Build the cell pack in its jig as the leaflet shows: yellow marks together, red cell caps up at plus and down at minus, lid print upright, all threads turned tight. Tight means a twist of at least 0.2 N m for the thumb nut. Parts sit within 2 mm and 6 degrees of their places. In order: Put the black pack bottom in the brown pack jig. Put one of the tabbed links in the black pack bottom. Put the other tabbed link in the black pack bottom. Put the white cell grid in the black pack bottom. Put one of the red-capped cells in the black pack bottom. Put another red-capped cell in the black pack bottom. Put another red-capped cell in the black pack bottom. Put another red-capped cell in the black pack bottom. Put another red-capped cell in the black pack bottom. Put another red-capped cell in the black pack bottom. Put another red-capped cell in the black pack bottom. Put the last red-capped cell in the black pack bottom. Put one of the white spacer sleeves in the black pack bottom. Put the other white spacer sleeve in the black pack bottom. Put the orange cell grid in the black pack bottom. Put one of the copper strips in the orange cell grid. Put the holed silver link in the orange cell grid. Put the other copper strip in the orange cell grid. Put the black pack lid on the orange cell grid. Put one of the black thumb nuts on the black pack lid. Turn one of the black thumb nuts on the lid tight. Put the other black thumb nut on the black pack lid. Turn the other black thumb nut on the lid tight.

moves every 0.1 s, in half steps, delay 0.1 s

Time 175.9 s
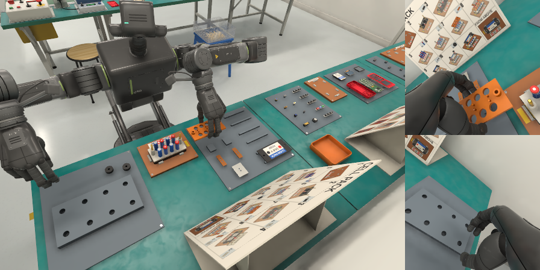C548 R409622324500600500551499414038t515520625i524574625m506573625r490540566l479539559e336615374 L505634378500600500449500586055t515489625i524420625m507419625r490458556l478458551e551598449

L395486470
L402492472
L413500476e431484444
L433510483e445492457
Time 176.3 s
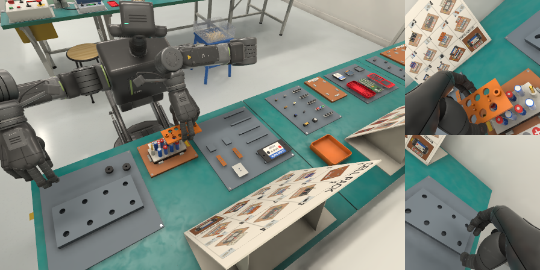C548 R409622324500600500551499414038t515520625i524574625m506573625r490540566l479539559e336615374 L487632372500600500449500586055t515489625i524420625m507419625r490457556l478458551e540594438

L456518489e465502470
L476516496e481504482
L492510500
hold
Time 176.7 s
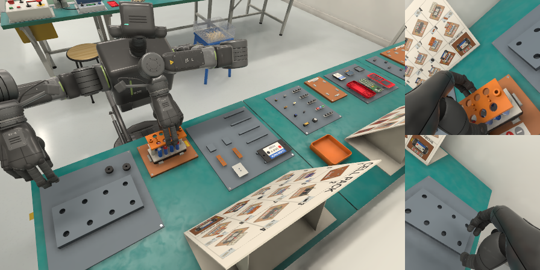C548 R409622324500600500551499414038t515520625i524574625m506573625r490540566l479539559e337615374 L476636369500600500449500586055t515489625i524420625m507419625r490457556l478458551e532593431

hold
hold
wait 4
Lt502482498
hold
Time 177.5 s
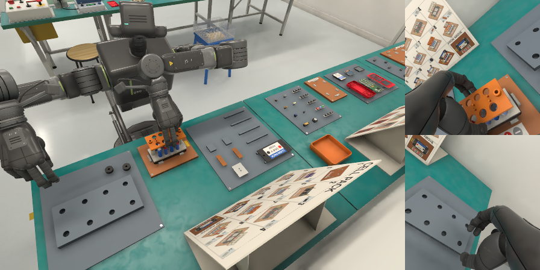C548 R409622324500600500551499414038t515520625i524574625m506573625r490540566l479539559e337615374 L476636369500600500449500586055t515489625i524420625m507419625r490457556l478458551e532593431

hold
L503500503500498500500
L505504503499498502500
L502506501
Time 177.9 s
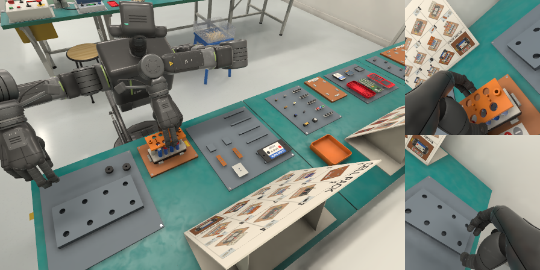C548 R409622324500600500551499414038t515520625i524574625m506573625r490540566l479539559e337615374 L476636369500600500449500586055t516489625i524420625m507419625r490457556l478458551e532593431

L502506501
hold
L501500502
L501500504
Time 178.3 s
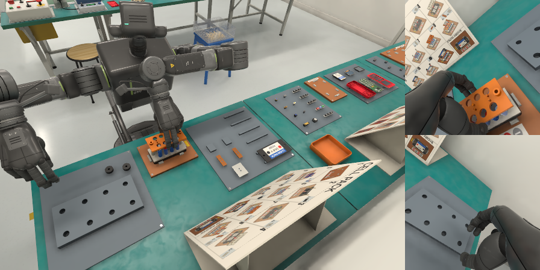C548 R409622324500600500551499414038t515520625i524574625m506573625r490540566l479539559e337615374 L477638369499600500449500586055t516489625i524420625m507419625r490457556l478458551e533595431

L499500504
L501500504
L501498502
hold
